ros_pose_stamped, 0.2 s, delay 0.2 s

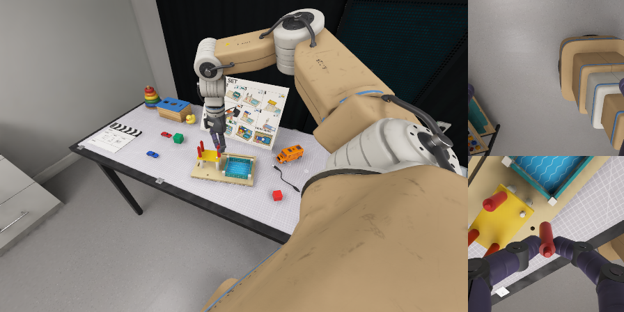R 435 -400 929, 0 -1 -100, -93 37 0, 6, tips 0 -11 145, 0 12 146. L 405 358 1134, 0 0 -100, 0 -100 0, 126, tips 0 75 146, 0 -74 147. Base. Head -50 45. Camera 77 -60 1376, 45 -54 -71, -76 -64 1
right_pose: {position: {x: 0.4346, y: -0.3996, z: 0.9291}, orientation: {x: 0.562, y: -0.827, z: 0.002, w: 0.002}}
right_gripper: {position: 0.0063}
right_thumb: {thumb_x: 0.0000, thumb_y: -0.0109, thumb_z: 0.1446}
right_index: {index_x: 0.0000, index_y: 0.0120, index_z: 0.1457}
left_pose: {position: {x: 0.4054, y: 0.3580, z: 1.1345}, orientation: {x: 1.000, y: 0.000, z: -0.001, w: 0.002}}
left_gripper: {position: 0.1261}
left_thumb: {thumb_x: 0.0000, thumb_y: 0.0746, thumb_z: 0.1460}
left_index: {index_x: 0.0000, index_y: -0.0740, index_z: 0.1466}
base: {forward: 0.0000, left: 0.0000, turn_left: 0.000}
head: {pan: -0.871, tilt: 0.784}

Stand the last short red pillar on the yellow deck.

right_pose: {position: {x: 0.4337, y: -0.4011, z: 0.9293}, orientation: {x: 0.562, y: -0.827, z: 0.001, w: -0.001}}
right_gripper: {position: 0.0000}
right_thumb: {thumb_x: 0.0000, thumb_y: 0.0184, thumb_z: 0.1264}
right_index: {index_x: 0.0000, index_y: -0.0320, index_z: 0.1127}
left_pose: {position: {x: 0.4037, y: 0.3563, z: 1.1357}, orientation: {x: 1.000, y: 0.000, z: -0.001, w: 0.000}}
base: {forward: 0.0106, left: 0.0073, turn_left: 0.031}
head: {pan: -0.868, tilt: 0.783}
